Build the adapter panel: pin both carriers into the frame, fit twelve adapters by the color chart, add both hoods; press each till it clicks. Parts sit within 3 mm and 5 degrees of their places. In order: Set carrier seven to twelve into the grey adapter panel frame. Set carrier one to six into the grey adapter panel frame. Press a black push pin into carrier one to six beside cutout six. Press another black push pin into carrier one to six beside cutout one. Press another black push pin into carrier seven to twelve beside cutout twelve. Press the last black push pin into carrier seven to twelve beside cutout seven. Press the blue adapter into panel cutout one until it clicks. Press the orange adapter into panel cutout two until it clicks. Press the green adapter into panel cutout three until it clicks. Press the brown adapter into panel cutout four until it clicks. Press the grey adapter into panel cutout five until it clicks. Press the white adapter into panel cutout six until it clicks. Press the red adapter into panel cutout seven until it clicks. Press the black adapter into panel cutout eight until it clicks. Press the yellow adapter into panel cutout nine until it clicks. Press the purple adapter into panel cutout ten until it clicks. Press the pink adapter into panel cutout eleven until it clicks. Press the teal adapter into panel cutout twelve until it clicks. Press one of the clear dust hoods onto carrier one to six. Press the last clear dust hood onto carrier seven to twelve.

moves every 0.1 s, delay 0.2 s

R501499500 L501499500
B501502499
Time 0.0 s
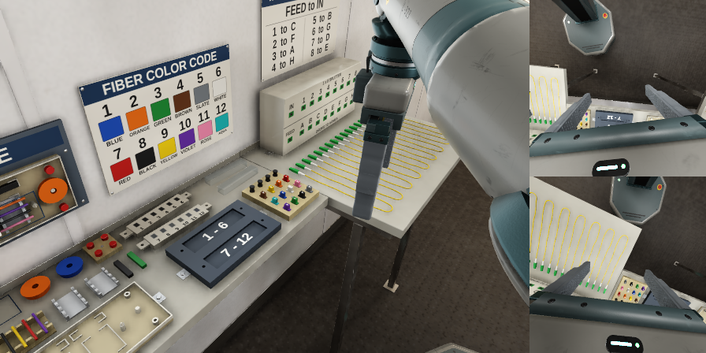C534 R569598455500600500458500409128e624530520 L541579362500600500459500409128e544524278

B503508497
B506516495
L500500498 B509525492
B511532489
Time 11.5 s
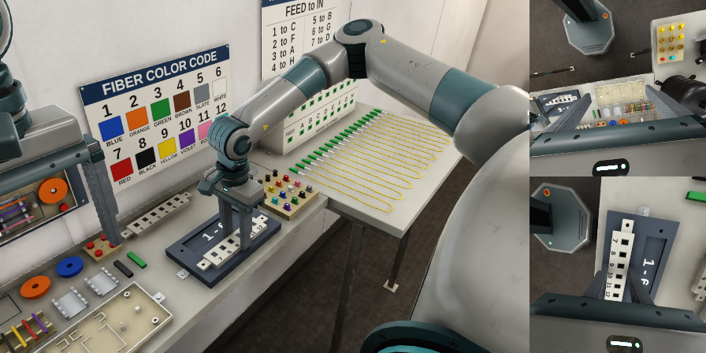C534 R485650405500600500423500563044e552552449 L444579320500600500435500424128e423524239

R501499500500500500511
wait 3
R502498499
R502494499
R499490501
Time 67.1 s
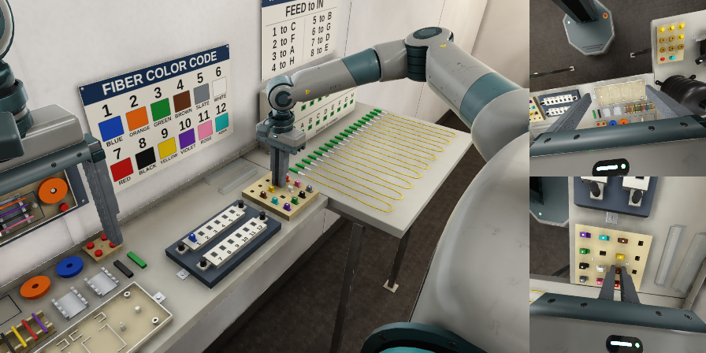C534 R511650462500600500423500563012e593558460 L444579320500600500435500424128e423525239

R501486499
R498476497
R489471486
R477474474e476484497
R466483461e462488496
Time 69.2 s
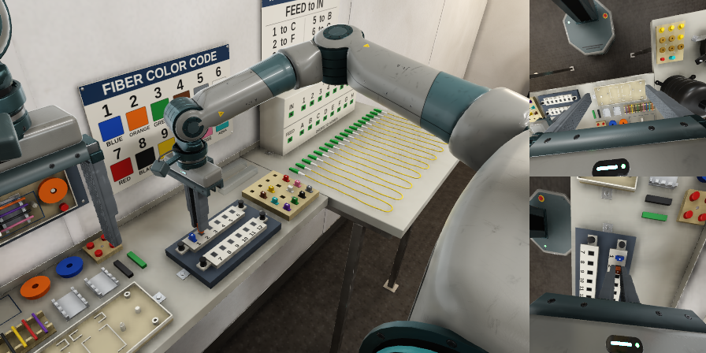C534 R464642410500600500423500563012e540553443 L444579320500600500435500424128e423524239

R500501500
R500504500
R501508500
R501512500
R501516500
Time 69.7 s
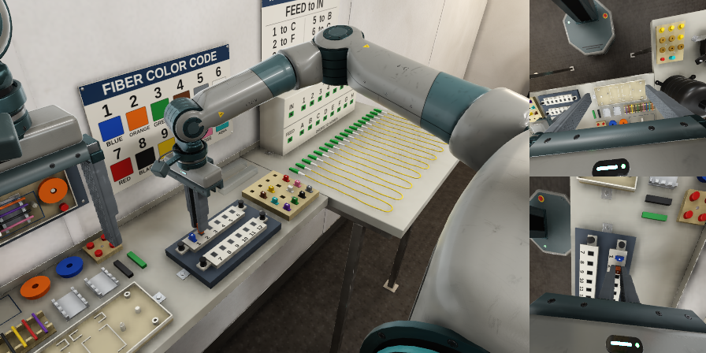C534 R464643410500600500423500563012e540554443 L444579320500600500435500424128e423524239

R501519500
R501518500
R501515500
R502509500500500500500
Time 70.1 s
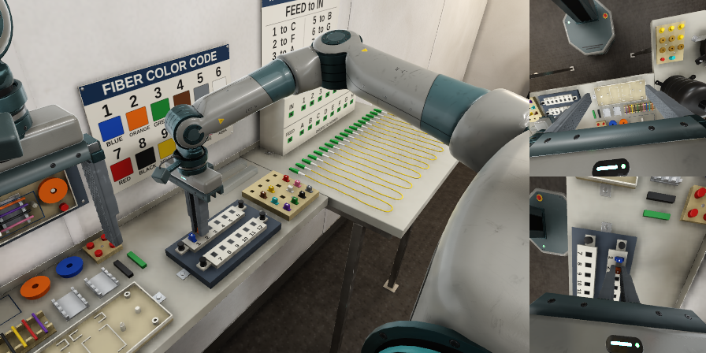C534 R464647410500600500423500564012e539557442 L444579320500600500435500424128e423524239

R502503500
R502500500
R502497500
hold
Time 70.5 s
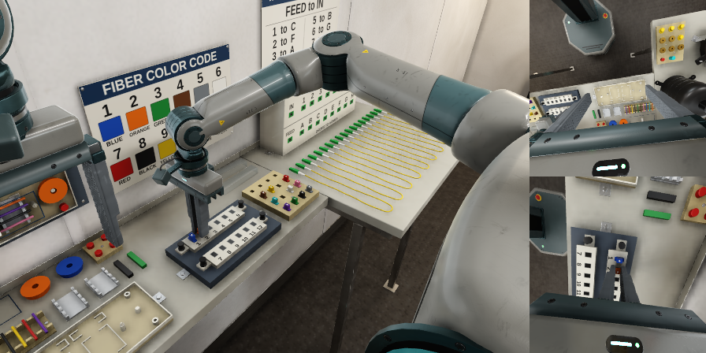C534 R464647410500600500423500564012e539557443 L444580320500600500435500424128e423524239

hold
R502497499
hold
hold
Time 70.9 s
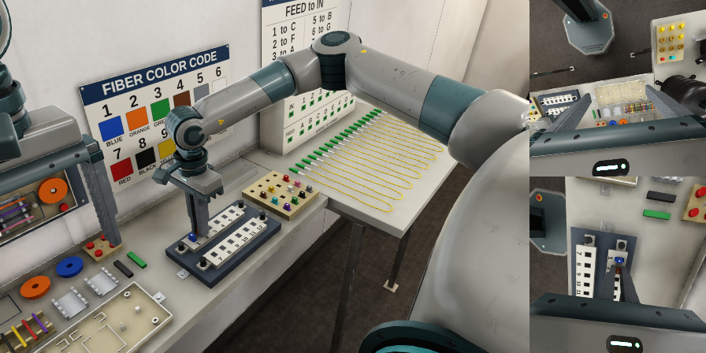C534 R464647410500600500423500564012e540556443 L444579320500600500435500424128e423524239

R502499500
hold
hold
hold
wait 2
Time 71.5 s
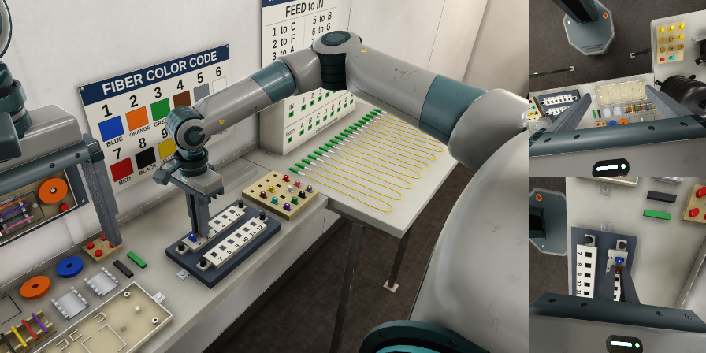C534 R464647410500600500423500564012e540556443 L444579320500600500435500424128e423524239

hold
hold
R501499500500500500516
hold
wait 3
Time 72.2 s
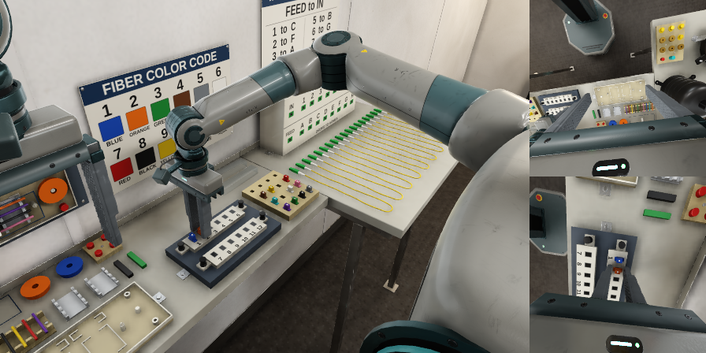C534 R464647410500600500423500564028e540556443 L444579320500600500435500424128e423524239

R502494499
R502486499
R510480504
R523480513
R539486522
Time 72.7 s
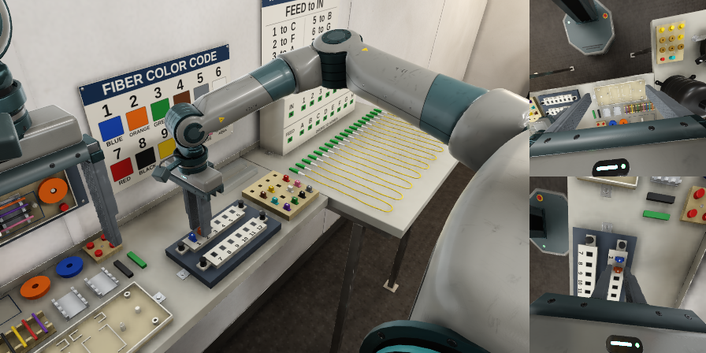C534 R465643410500600500423500563028e540554443 L444579320500600500435500424128e423524239

R551492529
R557497532
R558499533e556498522
R558499532e557499519
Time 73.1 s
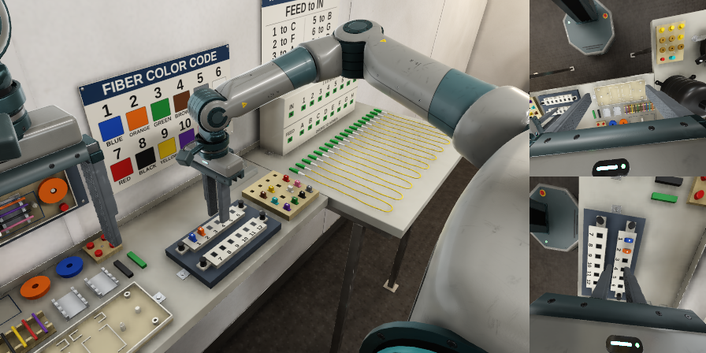C534 R477640417500600500423500564028e551552449 L444579320500600500435500424128e423524239

R558499532e558499516
R559500532e562501514
R558500532e562503511
R558500532e560502507
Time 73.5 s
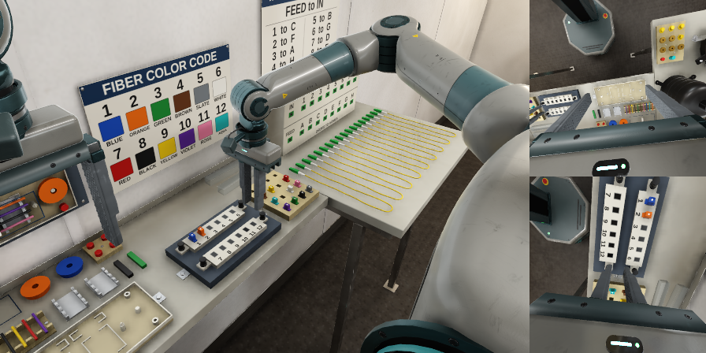C534 R499640430500600500423500564028e577551457 L444579320500600500435500424128e423524239

R557500531
R546506525
R530513515
R514516507
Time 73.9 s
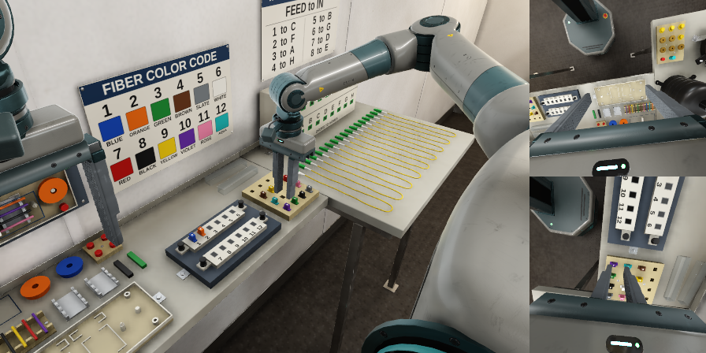C534 R516640440500600500423500564028e594552459 L444579320500600500435500424128e423524239

R505511502
hold
hold
hold
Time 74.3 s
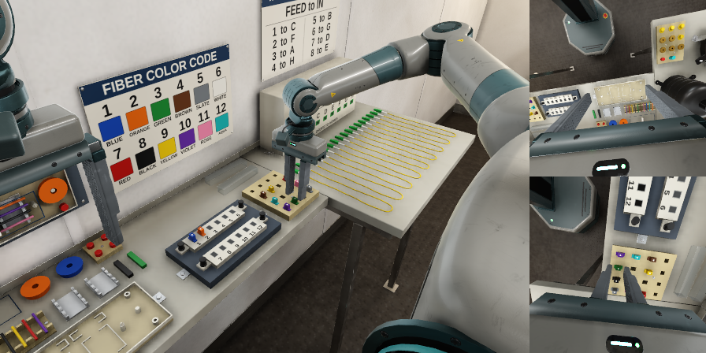C534 R521645443500600500423500563028e602555460 L444579320500600500435500424128e423524239

hold
R500500499
R500505499
R500510499
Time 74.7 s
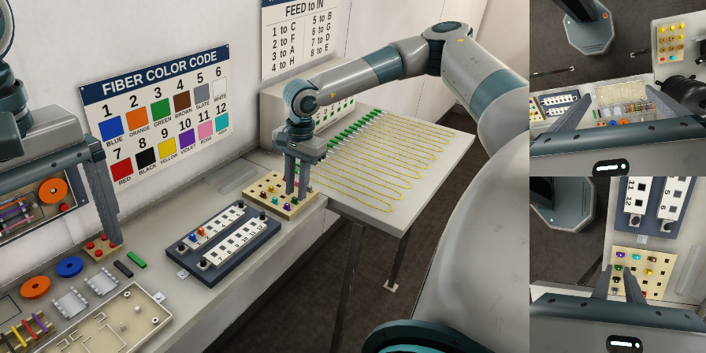C534 R521645443500600500423500564028e602555460 L444579320500600500435500424128e423524239

R500513500
R500511500
R501507500
hold
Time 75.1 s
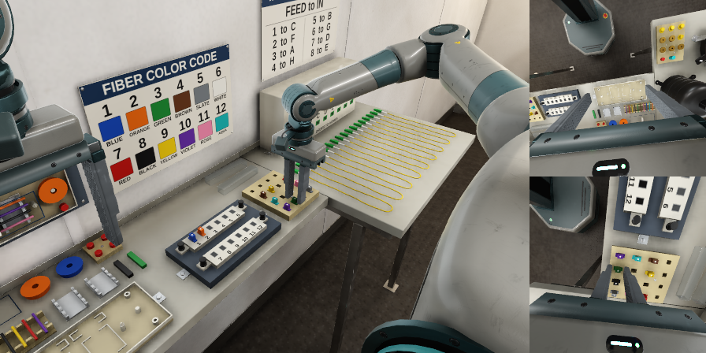C534 R521649443500600500423500564028e601557460 L444579320500600500435500424128e423524239

R501500499
R501499499500500500473
hold
hold
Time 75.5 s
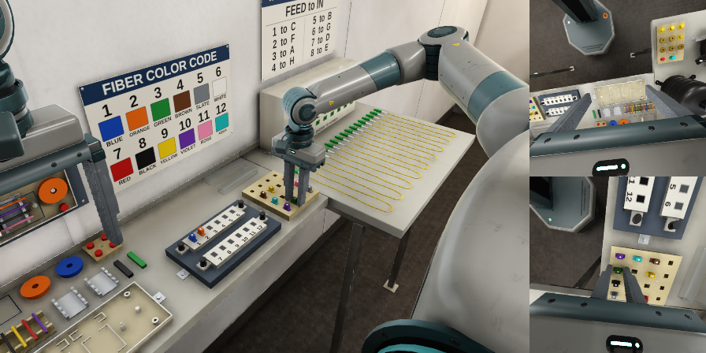C534 R521650443500600500423500564028e601557460 L444579320500600500435500424128e423524239

hold
R500497499
R500487499
R498477498
R486472491
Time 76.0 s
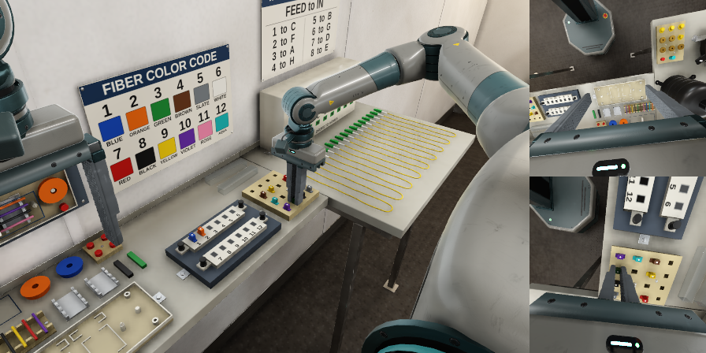C534 R521649443500600500423500564012e601557460 L444579320500600500435500424128e423524239

R472474483e469486499
R456483475e447487497
R445491471e438491495
R440497467e433496492
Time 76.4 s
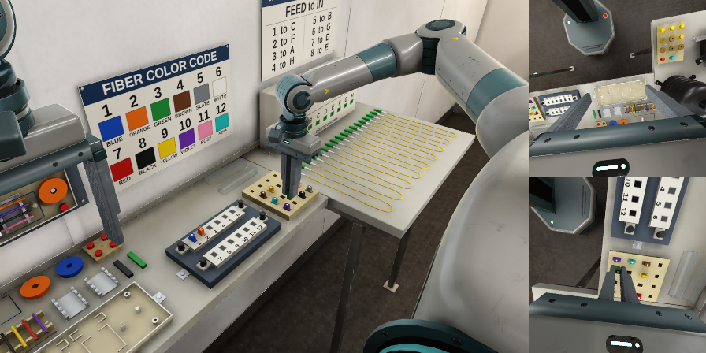C534 R513640439500600500423500564012e593553460 L444579320500600500435500424128e423524239

R439499467e432499488
R440499467
R441499467
R441498467
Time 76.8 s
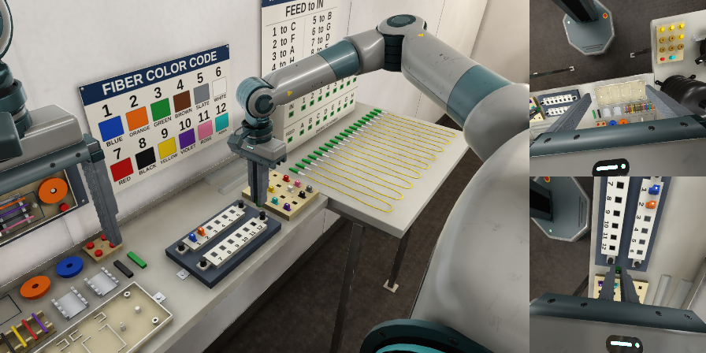C534 R492640428501600500423501564012e570551456 L444579320500600500435500424128e423524239

R443500468
R454504475
R468508482
R484507491
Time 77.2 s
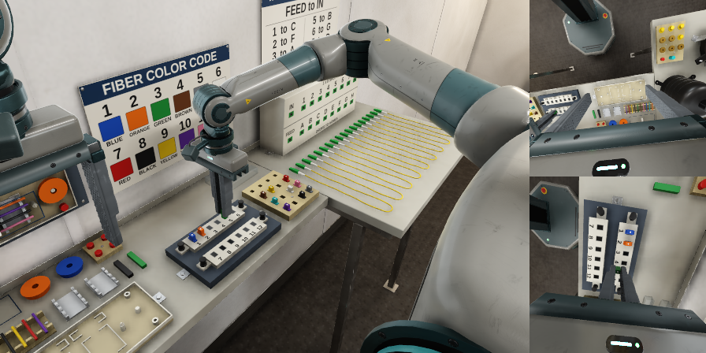C534 R475640418501600500423501564012e554552450 L444579320500600500435500424128e423524239

hold
R500500500
R501499500500500501500
hold
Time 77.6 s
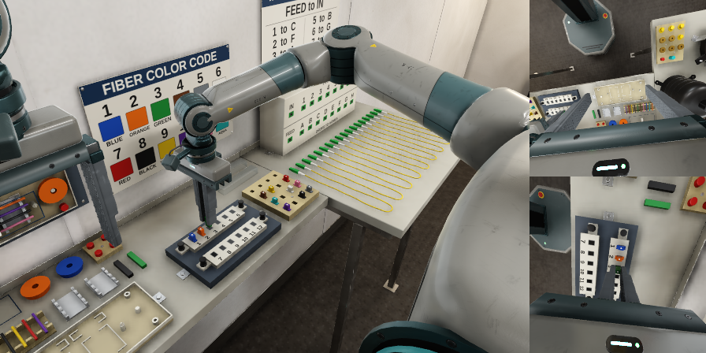C534 R468642415500600500423500564012e545554446 L444579320500600500435500424128e423524239

R501500500
R502502500
R502504500
R502508500e496502498
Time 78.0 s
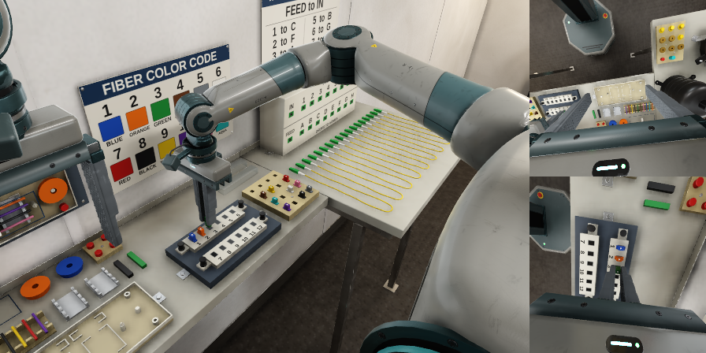C534 R468642415500600500423500563012e545554446 L444579320500600500435500424128e423524239

R501512500e496504498
R501516500e495509498
R501519500
R501518500
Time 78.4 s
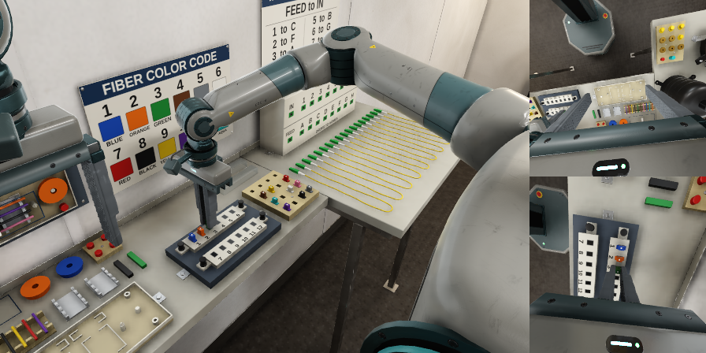C534 R468645415500600500423500564012e545555446 L444579320500600500435500424128e423524239

R501515500
R501509500
R501503500
R501500500
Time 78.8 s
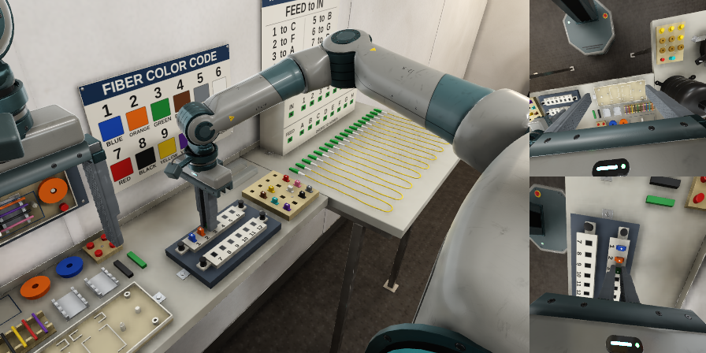C534 R468647415500600500423500564012e544557446 L444579320500600500435500424128e423524239

R501497500
hold
R502497499
hold
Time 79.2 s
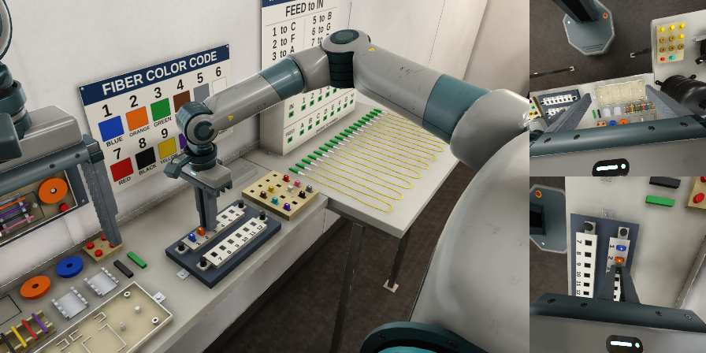C534 R468647415500600500423500564012e545556446 L444580320500600500435500424128e423524239

hold
hold
R502499500
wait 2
R501499500
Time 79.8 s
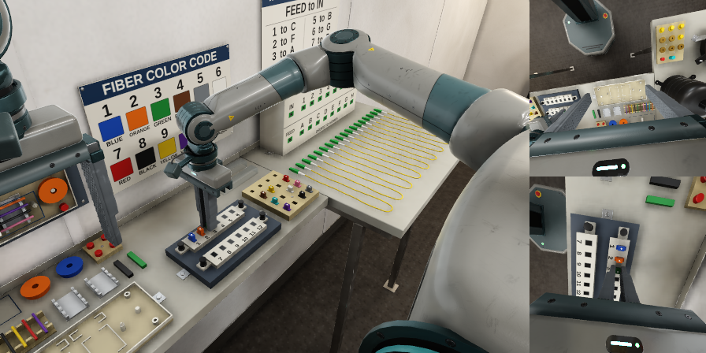C534 R468647415500600500423500564012e545556446 L444579320500600500435500424128e423524239

R501499500500500500516
hold
hold
hold
